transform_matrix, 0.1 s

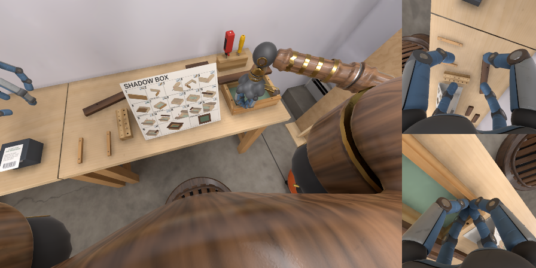R 501 -361 88, 0 0 -100, -2 100 0, 5, tips 0 -14 180, 13 1 178, 1 11 178, -11 2 178. L 596 530 304, 0 0 -100, 46 89 0, 88, tips 0 54 179, 53 0 179, 0 -54 179, -54 0 179. Base. Camera 94 -16 742, 41 -11 -91, -26 -97 0
right matrix: -1.000 -0.018 0.000 0.501 -0.018 1.000 0.000 -0.361 0.000 0.000 -1.000 0.088; gripper: 0.005; thumb: 0.000 -0.014 0.180; index: 0.013 0.001 0.178; middle: 0.001 0.011 0.178; ring: -0.011 0.002 0.178
left matrix: -0.890 0.456 0.002 0.596 0.456 0.890 0.001 0.530 -0.002 0.002 -1.000 0.304; gripper: 0.088; thumb: 0.000 0.054 0.179; index: 0.053 0.000 0.179; middle: 0.000 -0.054 0.179; ring: -0.054 0.000 0.179
base: 0.000 0.000 0.000

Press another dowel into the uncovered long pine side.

right matrix: -1.000 -0.018 0.001 0.501 -0.018 1.000 0.002 -0.360 -0.001 0.002 -1.000 0.106; gripper: 0.014; thumb: 0.000 -0.018 0.179; index: 0.018 0.000 0.178; middle: 0.001 0.017 0.178; ring: -0.017 0.001 0.178
left matrix: -0.890 0.456 0.003 0.595 0.456 0.890 0.001 0.530 -0.002 0.002 -1.000 0.304; ring: -0.053 0.000 0.179
base: 0.000 0.000 -0.001
